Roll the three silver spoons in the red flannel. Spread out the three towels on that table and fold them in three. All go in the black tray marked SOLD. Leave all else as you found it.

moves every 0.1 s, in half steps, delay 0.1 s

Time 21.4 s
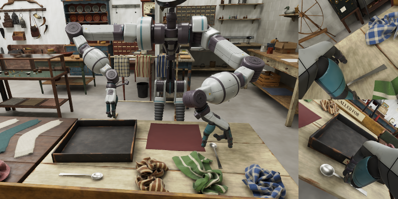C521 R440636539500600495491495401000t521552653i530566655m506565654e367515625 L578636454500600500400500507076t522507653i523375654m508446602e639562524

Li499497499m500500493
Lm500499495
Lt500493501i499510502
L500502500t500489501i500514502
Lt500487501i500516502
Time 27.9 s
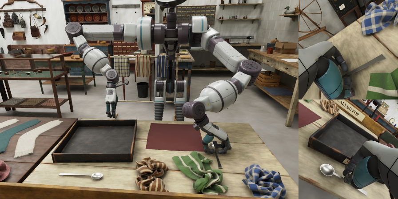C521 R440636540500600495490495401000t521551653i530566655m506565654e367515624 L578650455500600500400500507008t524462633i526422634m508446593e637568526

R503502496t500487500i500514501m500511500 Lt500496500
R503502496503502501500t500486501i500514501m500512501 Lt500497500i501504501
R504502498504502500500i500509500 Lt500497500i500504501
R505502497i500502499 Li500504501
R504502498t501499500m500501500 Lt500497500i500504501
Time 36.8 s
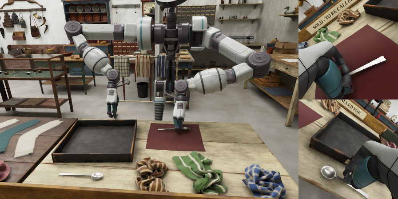C521 R442636539500600498490498401000t521551653i530566655m506564654e368513619 L538647508500600500511500599000t524455633i527431635m508445581e653558529

R500486504 L500504500
R499480507e495496527 L500504500
R499476507e497500530 L500506500
R501474506 L500506500
R501478506 L501508502t501497500i501504498
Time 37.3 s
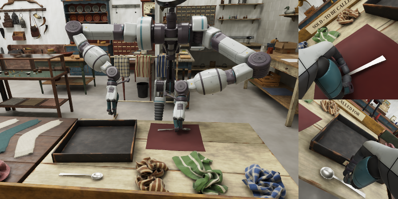C521 R442631540500600498490498401000t521551653i530566655m506564654e367513625 L538648508499600500511500599000t524455633i527431635m508445581e652558530

R501482506 L500506500
R500484504
L500502500
L500502500
hold
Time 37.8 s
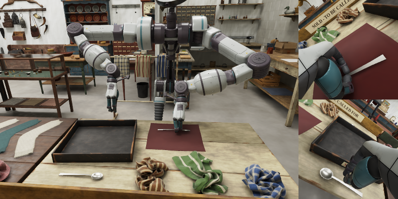C521 R442627542500600498489498401000t521551653i530566655m506564654e367516633 L538649508499600500511500599000t525455634i528432635m508445581e652559530

hold
R500500500 Lt500498499i500502498
Lt500499500i500501500
Lt500501500i500499500
hold
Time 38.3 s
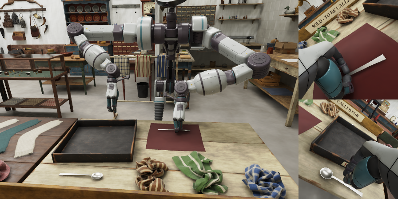C521 R442628542500600498490498401000t521551653i530566655m506564654e367516633 L538649508499600500511500599000t524455634i527431635m508445581e652559530

Lt500502500i500499500
Lt500502500i500499500
Lt500504500i500497500
Lt500506500i499492500m500500503
Lt500509500i498489500m500500507
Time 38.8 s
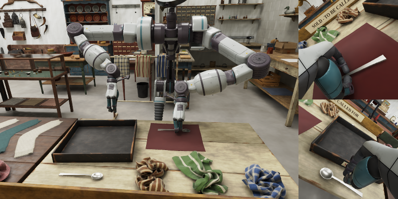C521 R442628542500600498490498401000t521551653i530566655m506564654e367516633 L538649508500600500511500599001t524458634i528429635m508445581e652559530

Lt500506500m500501509
Li499495500m500500507
Lm500500505
hold
hold
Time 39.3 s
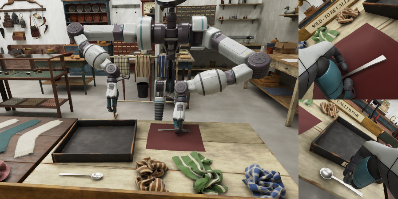C521 R442628542500600498490498401000t521551653i530566655m506564654e367516633 L538649508500600500511500599013t524465634i526419635m508446591e652559530

Lm500500501
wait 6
L500496500
L500492500
L500484500
L500478500
L502472499
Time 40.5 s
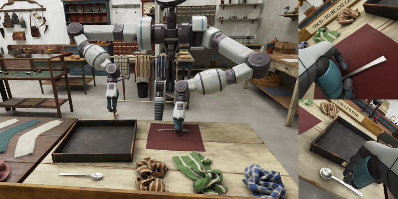C521 R442628542500600498490498401000t521551653i530566655m506564654e367516633 L538647508500600500511500599013t524465634i526418635m508446593e653558530

L502470499
L500470500e503480492
Re500500500 L503470501
L502472499
L504476498
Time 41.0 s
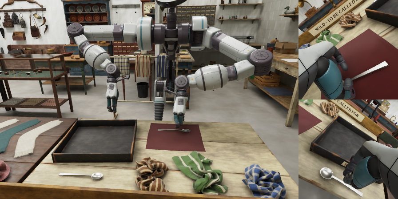C521 R442628542500600498490498401000t521551653i530566655m506564654e367517633 L539640508499600500511500599013t524465634i526418635m508446593e654554529

L512482501
L520482499
L535484499
L552486497
L564486495e558470536
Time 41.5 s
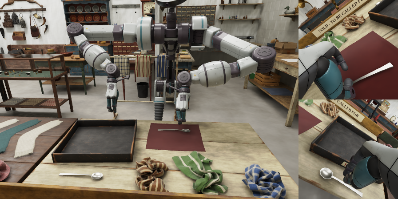C521 R442628542500600498490498401000t521551653i530566655m506564654e367516633 L543634508500600500511500599013t524465634i526418635m508446593e659550531

L573486495e564466545
L581488496e569468555
L584488495e571468563
L584488495e568468567
L582490496e562470568
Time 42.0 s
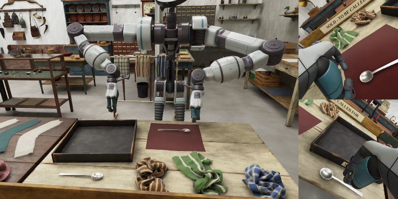C521 R442628541500600498490498401000t521551653i530566655m506564654e367516633 L563630506500600500511500599013t524465634i526418635m508446593e677542545

L576492496
L568492498
L556494497
L543494497
L524496499
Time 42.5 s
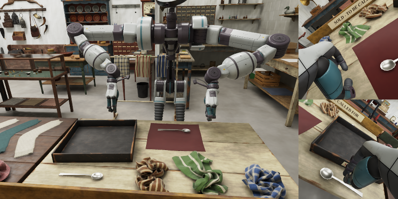C521 R442628542500600498490498401000t521551653i530566655m506564654e367516633 L583628505499600500511500599013t524465634i526418635m508446593e692535562

hold
hold
L499500498
hold
hold
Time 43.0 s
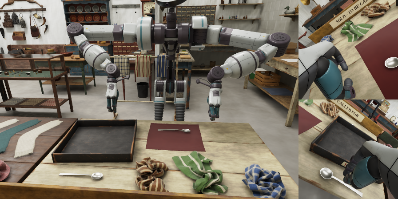C521 R442628541500600498490498401000t521551653i530566655m506564654e367516633 L586627505499600500511500599013t524465634i526418635m508446593e694534565

Rt500501500i500501501m500499499
Rt500487503i500517504m501494493
Rt500472504i498536504m502485470
Rt501455502i496549500m503488450
Rt501450497i495545496m502496453
Ri493531494
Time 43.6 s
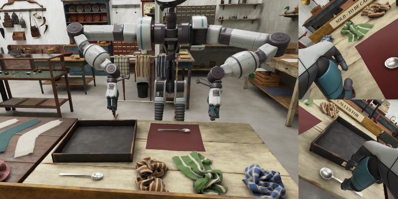C521 R442628542500600498490498401027t521526657i528599659m508549624e367516633 L586627505499600500511500599013t524465634i526418635m508446593e694534565

Rt500478496
Rm500502496
Rt499495499m500502496
Rm500502496
hold
